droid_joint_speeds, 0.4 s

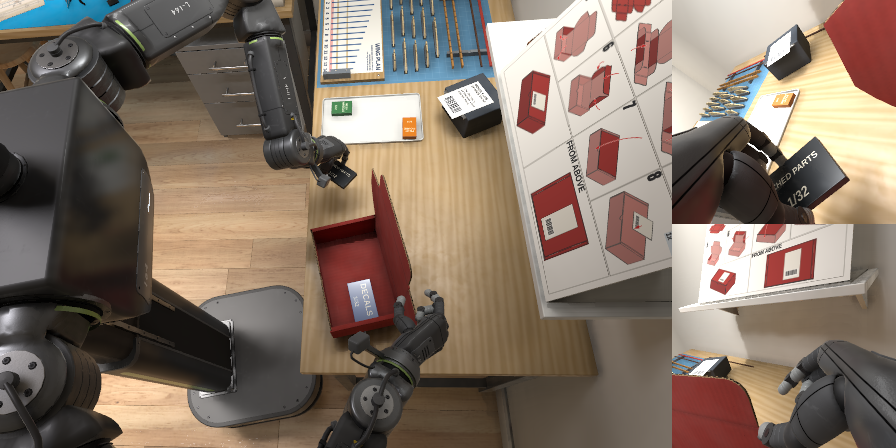R joints 76 66 -105 115 -14 -6 151, 499 -130 1051, 4 82 -57, 99 3 11, 19, tips 13 17 104, 13 61 105, 5 37 62, -8 34 56, -18 33 50. L joints 87 44 -134 123 30 -81 141, 415 234 908, 0 0 -100, -77 -64 0, 29, tips 13 -10 105, 13 -64 105, 5 -38 53, -8 -35 48, -18 -35 43. Torso joints 840. Base. Camera 409 -300 1723, -2 44 -90, 98 -16 -10

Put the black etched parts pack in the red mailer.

[-0.01, 0.00, 0.01, 0.00, 0.00, 0.00, 0.00, 0.76, 0.000, 0.000, 0.000, 0.000, 0.000, 0.000, 0.000, 0.000, 0.000, 0.000, 0.000, 0.000, 0.000, 0.000, 0.000, -0.02, -0.51, 0.04, -0.03, -0.08, 0.05, -0.21, 0.83, 0.000, 0.000, 0.000, 0.000, 0.000, 0.000, 0.000, 0.000, 0.000, 0.000, 0.000, 0.000, 0.000, 0.000, 0.000, 0.001, 0.000, 0.000, 0.000]
